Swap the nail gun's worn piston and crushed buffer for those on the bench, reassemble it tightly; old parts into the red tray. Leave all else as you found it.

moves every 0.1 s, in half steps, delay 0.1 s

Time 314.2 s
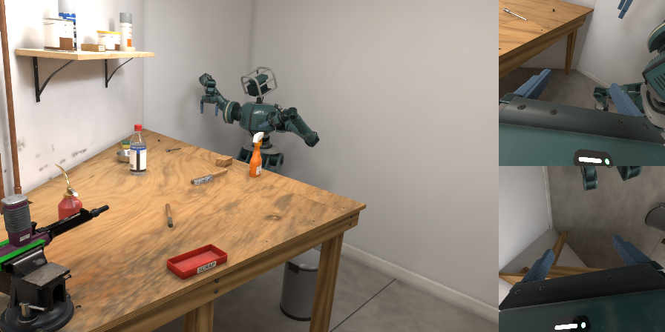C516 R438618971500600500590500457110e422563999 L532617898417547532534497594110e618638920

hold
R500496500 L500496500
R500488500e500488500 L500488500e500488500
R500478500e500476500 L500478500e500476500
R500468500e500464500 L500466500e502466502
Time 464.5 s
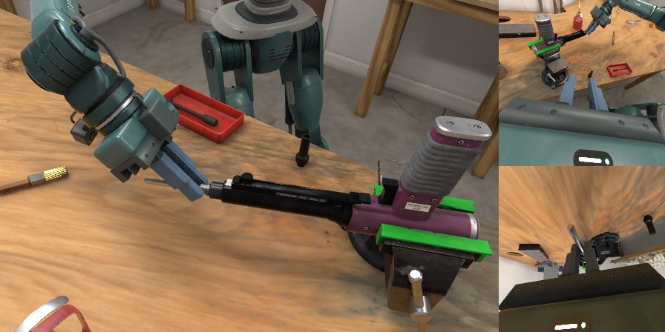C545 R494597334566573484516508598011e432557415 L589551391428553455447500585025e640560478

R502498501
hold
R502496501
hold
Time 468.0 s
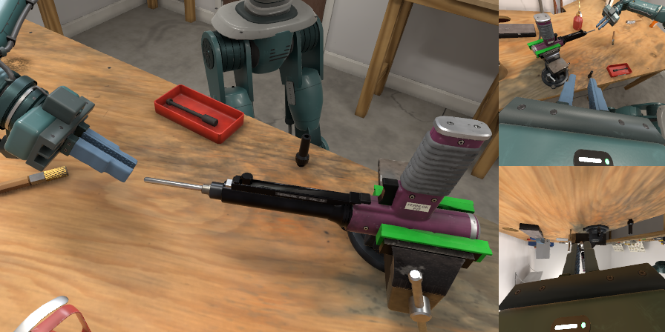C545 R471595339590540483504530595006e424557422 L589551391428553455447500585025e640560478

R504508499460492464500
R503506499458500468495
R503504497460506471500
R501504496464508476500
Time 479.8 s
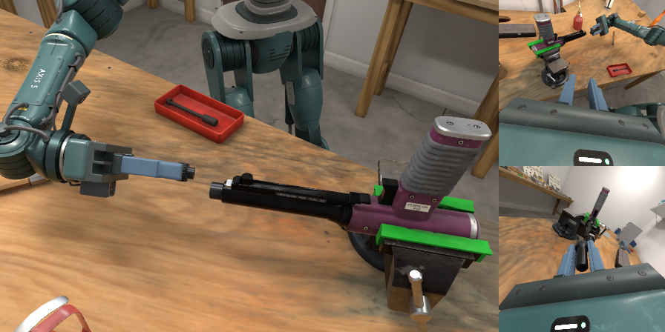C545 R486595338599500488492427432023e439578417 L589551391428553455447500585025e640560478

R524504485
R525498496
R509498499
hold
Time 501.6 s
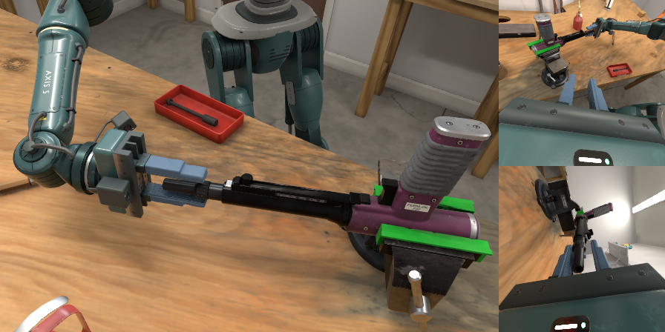C545 R496595334598497482498400505034e437569414 L589551391428553455447500585025e640560478

hold
hold
hold
R500500500454500509500
R500500500408502518500
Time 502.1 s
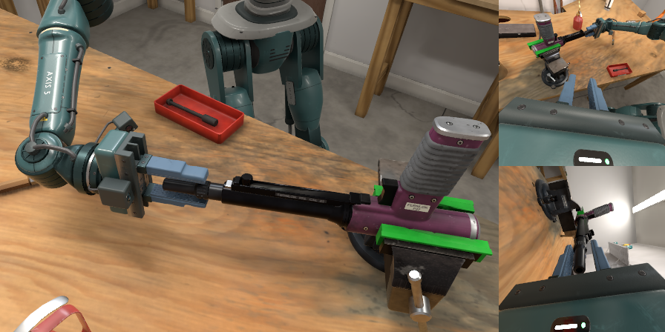C545 R496595334598497482502404527034e437569414 L589551391428553455447500585025e640560478

R500500500391502520500
R500500500391502520500
R500500500390502522500
R500500500390504522500
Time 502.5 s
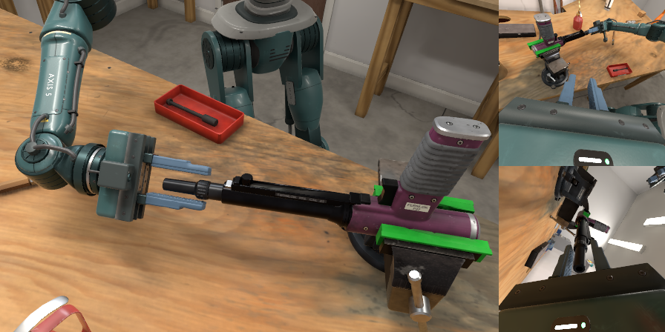C545 R496595334598497482513446583034e438571415 L589551391428553455447500585025e640560478

R500500500391502520500
R500500500391502520500
R500500500390502522500
R500500500388504521500e499502502
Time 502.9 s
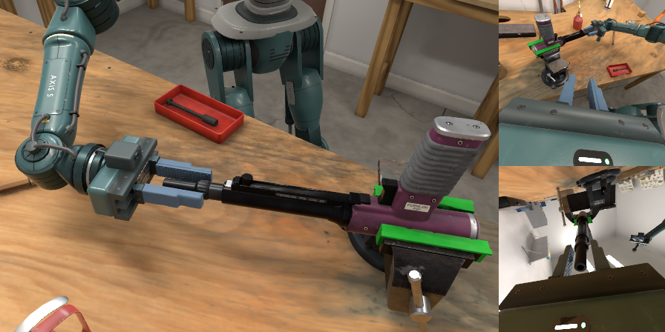C545 R496595334598497482518525595034e438573416 L589551391428553455447500585025e640560478

R500500500388504521500
R500502500391502520500
R500502500390502522500
R500500500390502522500
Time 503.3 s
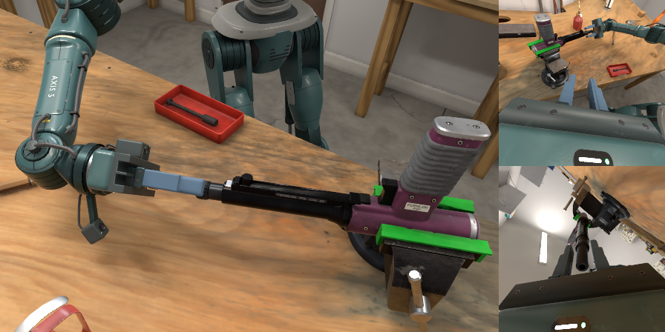C545 R496595334598497482511588545034e439574416 L589551391428553455447500585025e640560478

R500498500391502520500
R500500500391502520500
R500500500389502519500
R500500500389502519500
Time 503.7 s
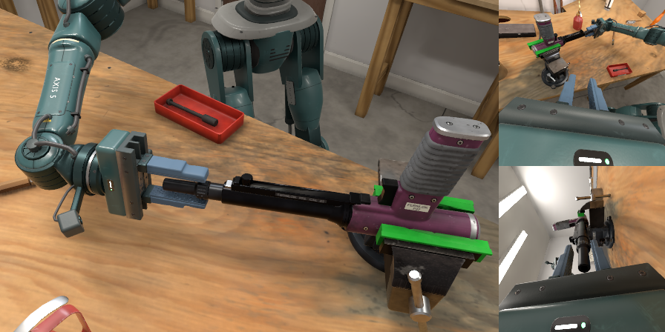C545 R496595334598497482497594466034e440577417 L589551391428553455447500585025e640560478

R500500500391504520500
R500500500390504522500
R502502501390502522500
R502500501389502519500
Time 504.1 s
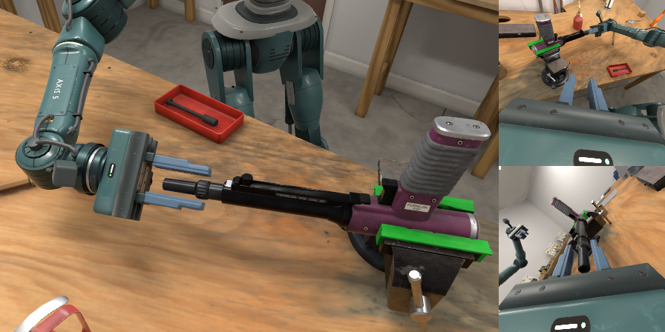C545 R496595334598497482484538409034e440579417 L589551391428553455447500585025e640560478

R500500500391502520500
R500500500391502520500
R500500500390502522500
R500500500397502520500
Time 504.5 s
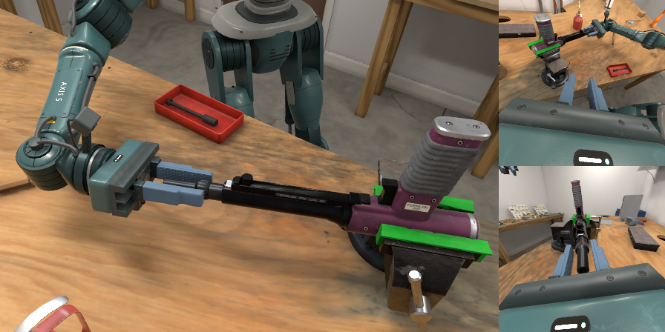C545 R496595334598497482483458411034e442582418 L589551391428553455447500585025e640560478

R500500500434502512500
hold
R500500500
R500500500500500500467
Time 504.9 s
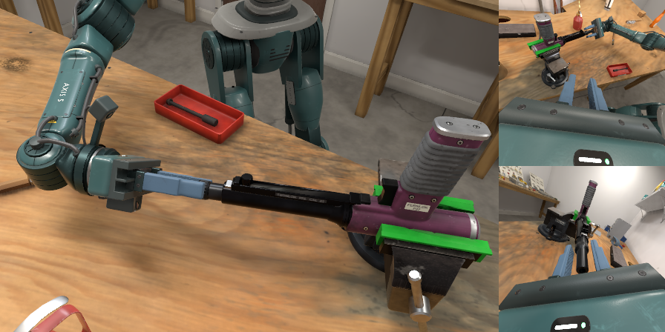C545 R496595334598497482484433427034e443583418 L589551391428553455447500585025e640560478

R500500500
hold
hold
R500498500507500498500
